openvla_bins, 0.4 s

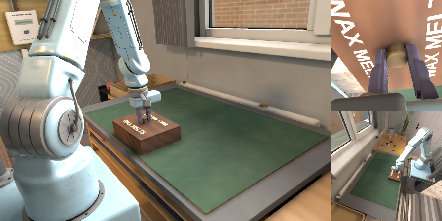R -85 30 910, 8 93 36, 82 -27 50, 23. Base. Camera 431, -8 -93 -37

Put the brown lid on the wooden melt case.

128 130 129 128 128 128 224 128 128 128
